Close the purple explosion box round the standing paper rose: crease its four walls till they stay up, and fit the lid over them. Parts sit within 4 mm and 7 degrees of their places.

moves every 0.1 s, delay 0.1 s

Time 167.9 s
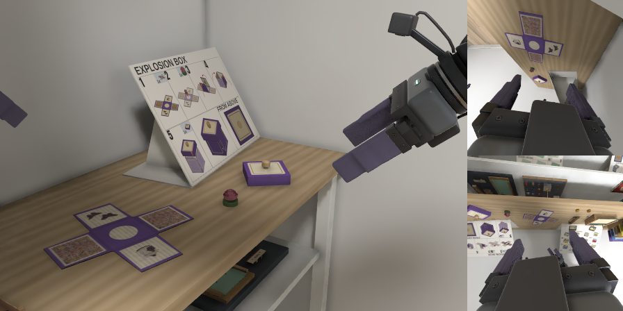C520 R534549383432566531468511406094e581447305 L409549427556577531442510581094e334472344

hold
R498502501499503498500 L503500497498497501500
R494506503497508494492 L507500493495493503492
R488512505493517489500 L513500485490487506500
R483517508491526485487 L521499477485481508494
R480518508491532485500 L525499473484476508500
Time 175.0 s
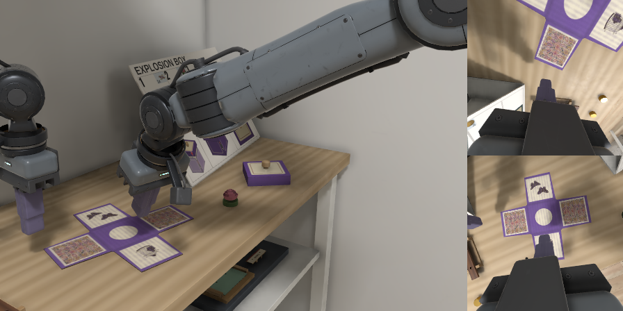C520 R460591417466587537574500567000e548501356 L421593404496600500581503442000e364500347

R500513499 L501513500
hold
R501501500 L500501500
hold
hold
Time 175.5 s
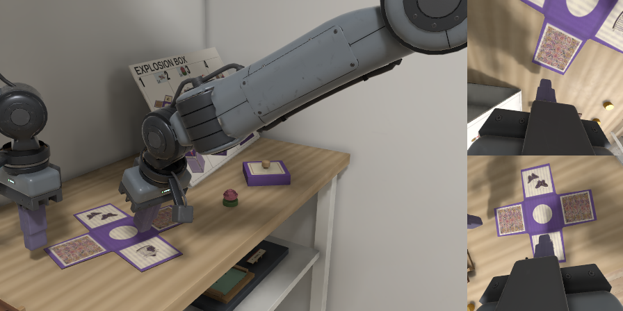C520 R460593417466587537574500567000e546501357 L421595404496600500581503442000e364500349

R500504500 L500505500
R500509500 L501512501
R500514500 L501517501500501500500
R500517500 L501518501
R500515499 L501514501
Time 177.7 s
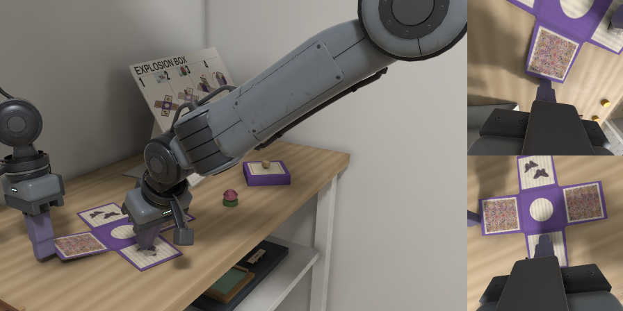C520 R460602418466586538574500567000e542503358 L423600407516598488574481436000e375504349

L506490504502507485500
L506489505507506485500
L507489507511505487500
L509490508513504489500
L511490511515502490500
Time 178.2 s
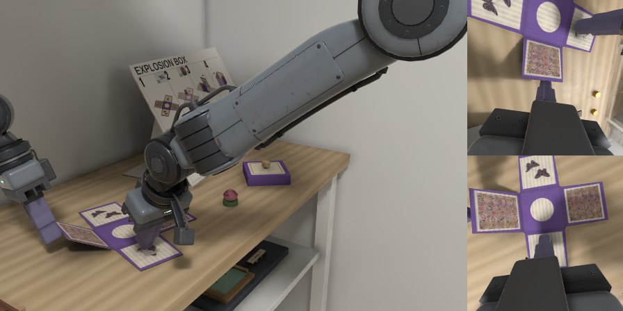C520 R460602418466586538574500567000e542503358 L427594410539592499560474424000e371502345

L514491513515500492500
L516492514514498494500
L517491515511496499500
L517491515509495504500
L519496516508495506500
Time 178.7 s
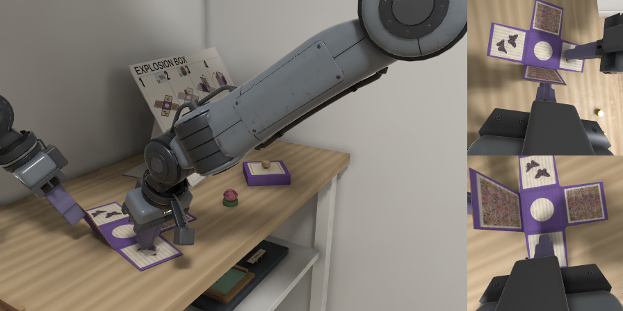C520 R460602418466586538574500567000e542503358 L437589419542588524563491423000e372500338

L520502518508495505500
L521509519506496503500
L519516516504498501500
L515519514
L511520510
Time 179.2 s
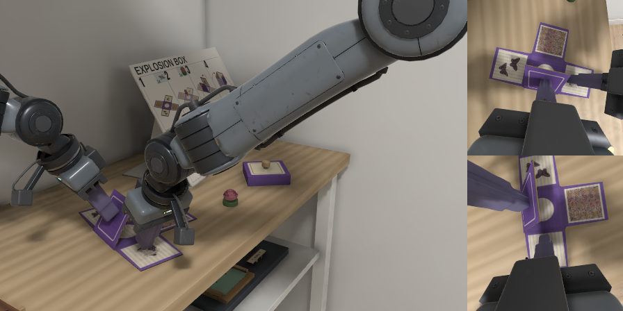C520 R460602418466586538574500567000e542503358 L446595428537587533566500425000e381504344

L507516505
L503511502
L501507500
L500504500
hold
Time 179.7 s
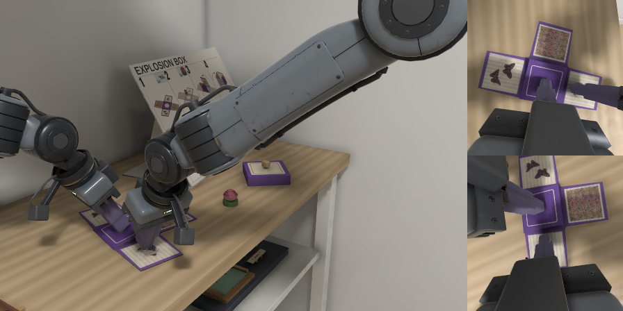C520 R460602418466586538574500567000e542503358 L449601430537587533566500425000e385505348

hold
hold
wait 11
L499499499
L498495498
L495487496
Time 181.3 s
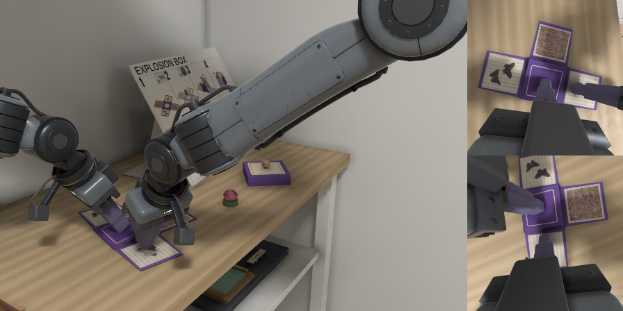C520 R460602418466586538574500567000e542503358 L448600430537587533566500425000e384505348

L491480493
L486478488499500501500
L481479483
L478485480499500501500
L478492481499500502500
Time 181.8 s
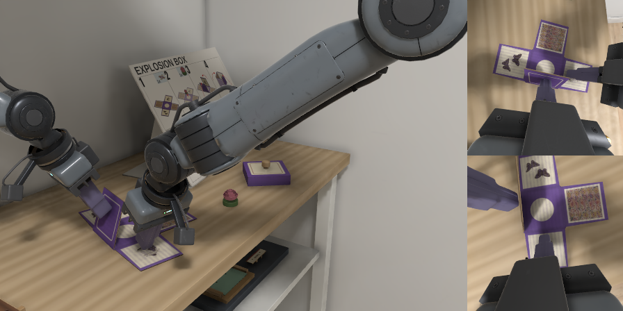C520 R460602418466586538574500567000e542503358 L440589422536588532567500425000e375501337

L487497488
hold
L500500500
hold
hold
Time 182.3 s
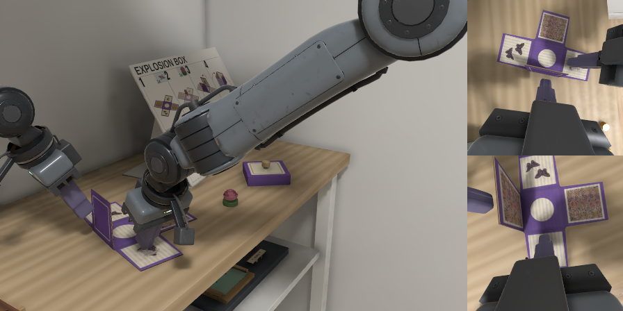C520 R460602418466586538574500567000e542503358 L437588419535588531566500425000e372499335

hold
L499500499
hold
L499501499
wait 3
R500499497 L501500495499499501500
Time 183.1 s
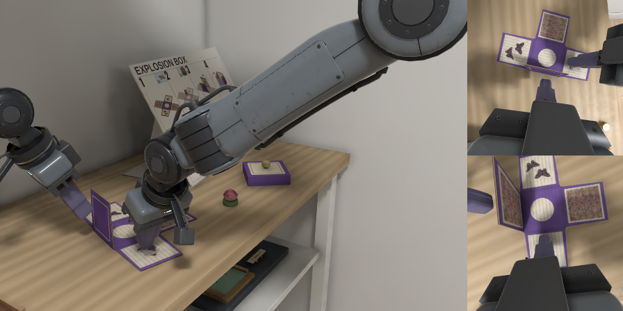C520 R460602418466586538574500567000e542503358 L436588419535588531567500425000e372499335

R500493498498500500500 L503500489497498502500
R501489506494500500500 L507501480494498504500
R502489515490499500500 L510501475493497507500
R502493521487499500500 L516503470491496509500
R503498523484498499500 L522505467489496510500
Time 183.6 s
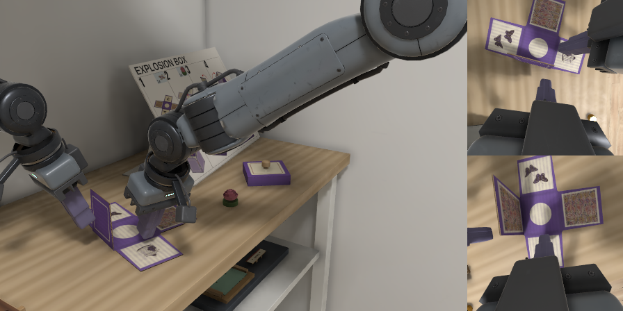C520 R460598424467592522573511567000e542503362 L443589405522595520571498430000e376499331

R504501523482498499500 L531507476488496510500
R505501524482498499500 L539510488489495510500
R505500524482498499500 L544512498490496509500
R504500524482498500500 L543512503491497508500
R503499522483498500500 L538510505493497507500
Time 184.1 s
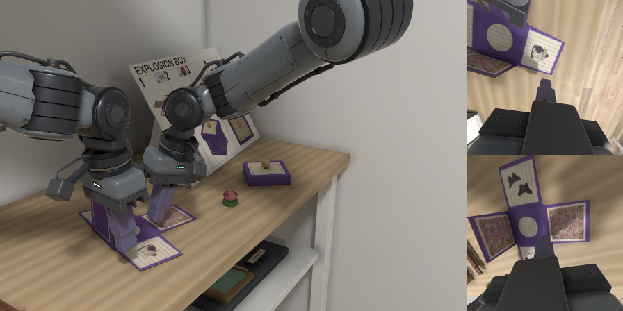C520 R463598436468594492572530563000e527505381 L462595401506600503576497435000e395505346

R502499519484499499500 L533508504494498506500
R500499514488499499500 L523506502495498504500
R500499508493499500500 L513503501497499502500
R500500502 L505502500
R500500500499500500500 L502501499
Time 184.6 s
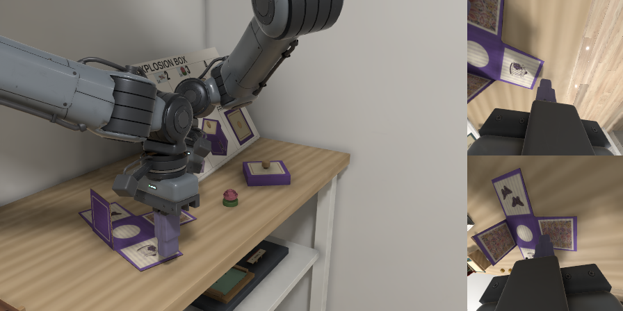C520 R463598442468591475571540558000e518501399 L473598403500600496578498437000e409506356

hold
R500500501
hold
hold
R500505500 L500504500
R500510500 L499509500
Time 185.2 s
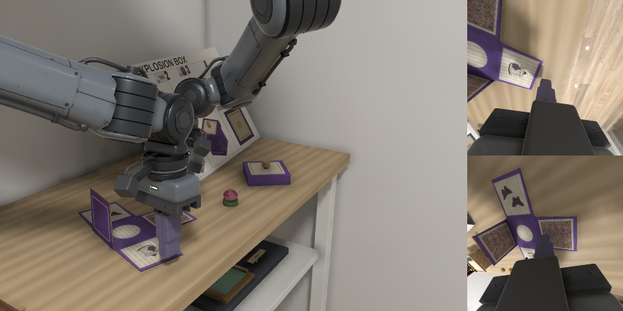C520 R463598442468591475571541558000e517501399 L474598403500600496578498437000e409506356

R500511499 L499512501
R500510500 L499513501
R501509500 L500510501
R501507500 L499506502
R500505500 L497502504
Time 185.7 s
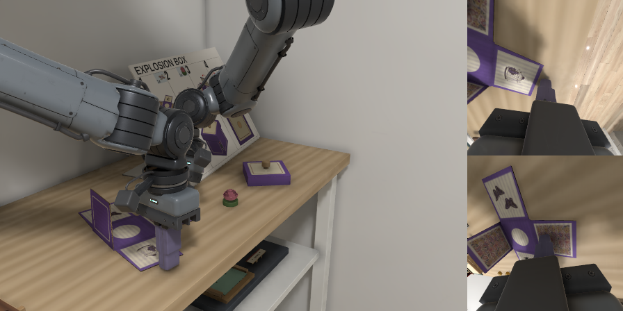C520 R463603442468591474571541558000e516500402 L473604403500600496578498437000e412505357

L496501505
L496500505
L496500505
L497499503501499499500
L498497502503499498500
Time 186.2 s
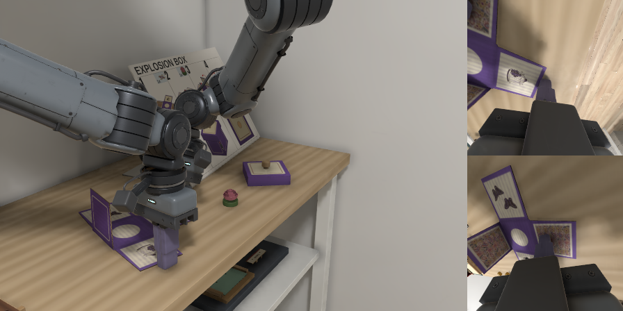C520 R463603443468591474571541558000e516500402 L472604404500600496578497437000e411505357

L498494502507501495500
L497493503511504492500
L496492503513505493500
R501504497 L496491504514506495500
L496490504515507498500
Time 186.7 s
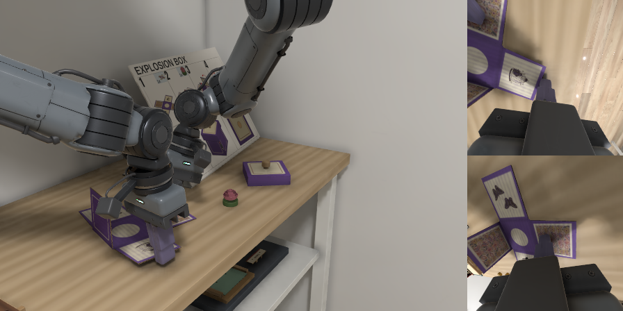C520 R463603443468591475571541558000e516500402 L471600405511599513574500433000e399506350

L496490505515507501500
L495489507514506506500
R501504497499499499500 L493489508513505510500
L490489510510503511500
L488490513506502511500
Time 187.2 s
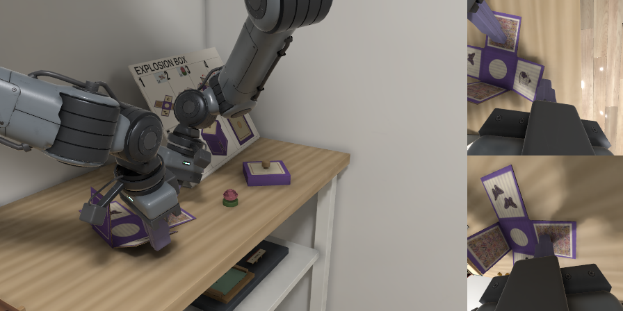C520 R463603443468591474571541558000e515500403 L469595407506593536563524427000e395507356

L486491516501500509500
L486492518497499507500
L487492519495498503500
L488492521494498501500
L486498521
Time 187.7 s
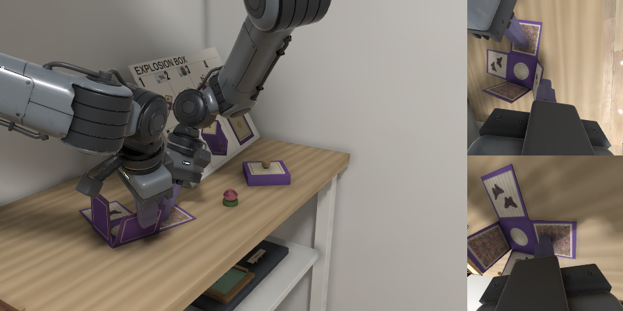C520 R463603443468591474571541558000e515500403 L462589417495594534561530426000e394507362

L485504521501500501500
L484511518503500502500
L485515517503500502500
L488519514502500502500
L490520511
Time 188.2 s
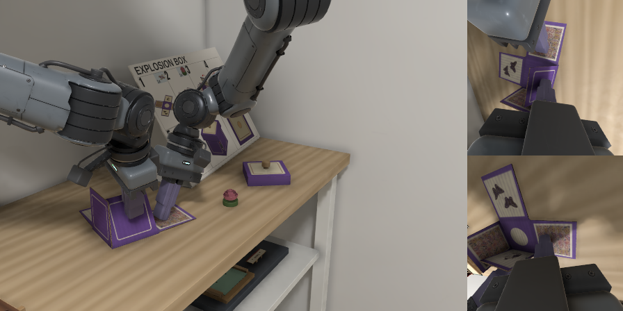C520 R463603443468591474571541558000e515500403 L453595429491593536560533427000e393507365

L494516506
L497512503
L499508501
L499505500
hold
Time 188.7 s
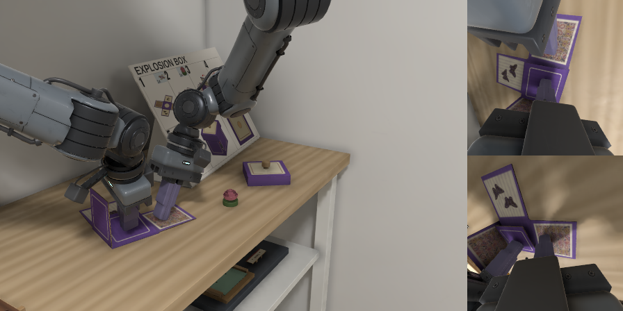C520 R463603443468591474571541558000e515500403 L451601431491593536560534427000e395507365

L500501499500500501500
hold
L500501499500500500500
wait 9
L500500499
L500498499
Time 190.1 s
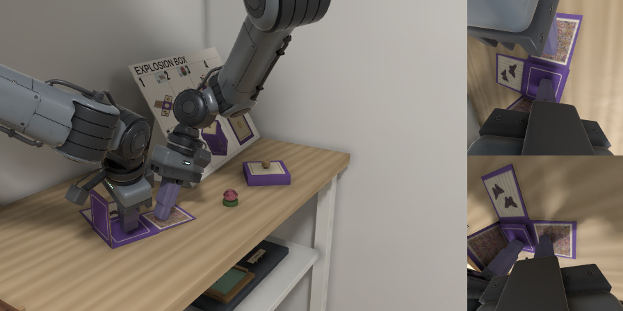C520 R463603443468591474571541558000e515500403 L451601431491593536560534427000e395507365

L501494498
L504486495499500499500
L507479491
L511478485498500499500
L515480481498500498500
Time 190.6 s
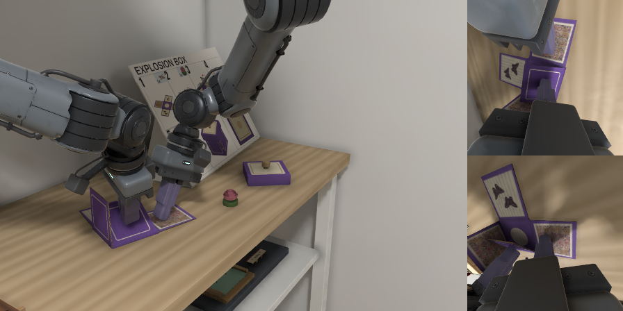C520 R463603443468591474570541558000e515500403 L454593427492594534560532427000e392507364

L517486479497500498500
L516492479497500498500
L510496487
hold
L501500500
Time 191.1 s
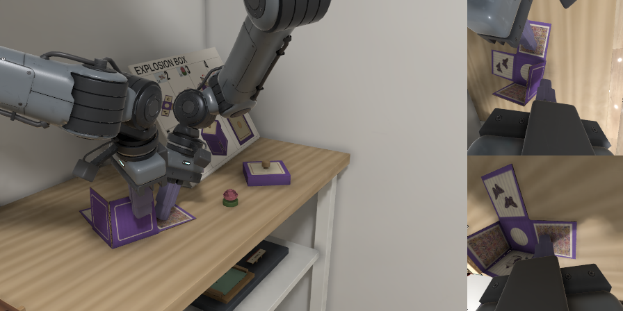C520 R463603443468591474570541558000e515500403 L460588419495595531561528426000e393507362

hold
hold
hold
L499495500501500499500
L498488500502500498500
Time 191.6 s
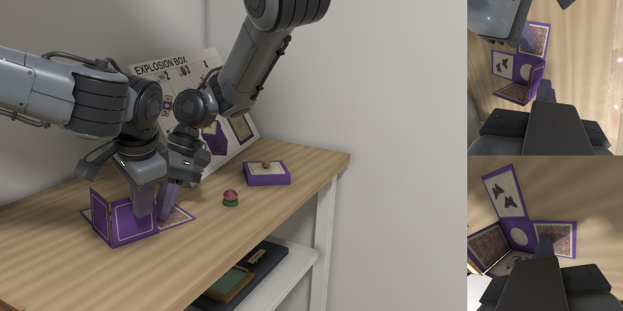C520 R463603443468591474570541558000e515500403 L460587420496595532561528426000e393507362

L496479499505500497500
L494473502507501496500
L484479515505501496500
L475490530503501496500
L471498537501501497500
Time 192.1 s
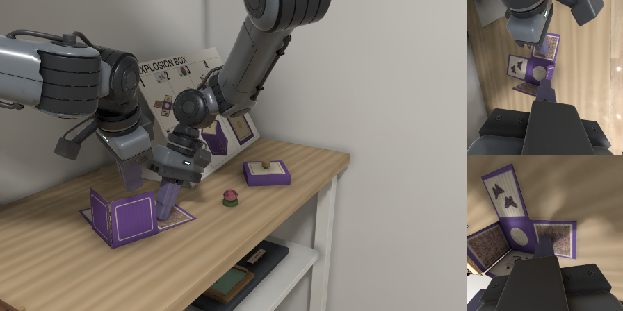C520 R463603443468591474570541558000e515500403 L453577427502592540562530428000e381506361

L470503538500501497500
L471507538499501498500
L471512536496502500500
L474517536493504501500
L475522534490505503500
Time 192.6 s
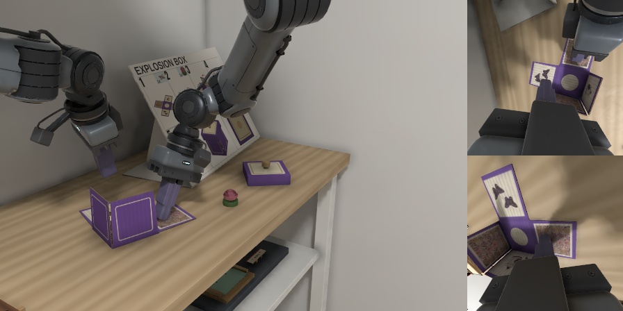C520 R463603443468591474570541558000e515500403 L437582448505594534560525424000e381506360

L478526530487506504500
L481529527486507505500
L485529521486507505500
L488527515487506505500
L494523506489505504500
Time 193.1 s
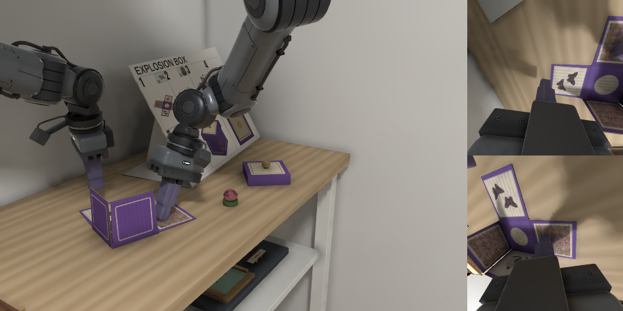C520 R463603443468591474570541558000e515500403 L427598461499600509548508413000e393505382

L499518499491504503500
L501513496495503502500
L500508497
L502504495
L504500495
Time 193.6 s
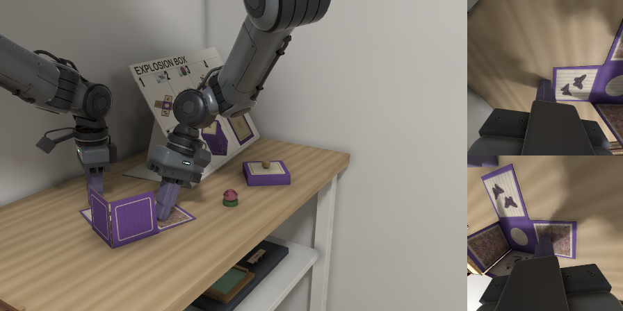C520 R463603443468591474570541558000e515500403 L427604461496600501544502410000e397503389

L504500494
L503500496
L503499496500500499500
L503498496501500497500
L504496496503499492500
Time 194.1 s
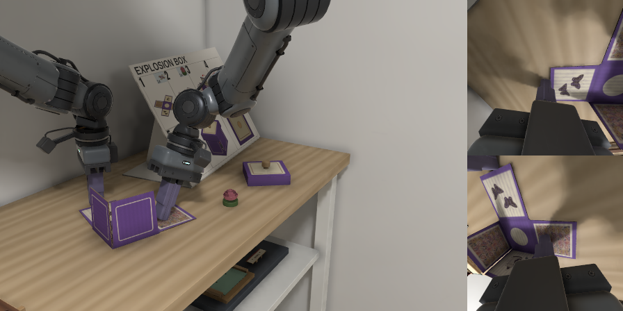C520 R463603443469591474570541558000e515500403 L428603460498600502545503411000e396504387

R501504497 L504494496505497487500
L504492495504495485500
L504492495502494484500
L505492494498493485500
L505491493495493486500
